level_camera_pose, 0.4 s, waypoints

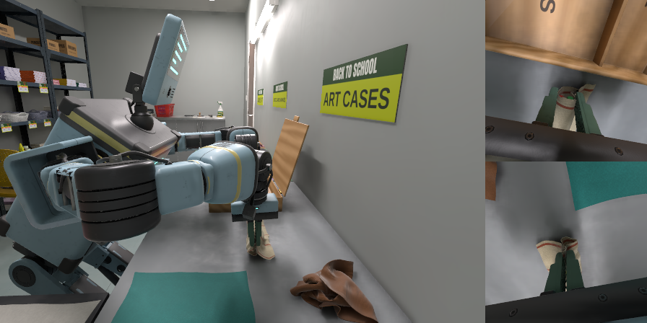R 37 349 583, 5 99 10, -100 6 -7, 4. L 25 349 807, 6 100 -5, 100 -6 8, 26. Base. Camera 398, 0 23 97, 100 -2 0
R509587396505599510400506493004 L506587452506600495600494508026 B500500500

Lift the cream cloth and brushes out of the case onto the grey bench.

R503589395505599510400506493002 L500589451506600495600495508016
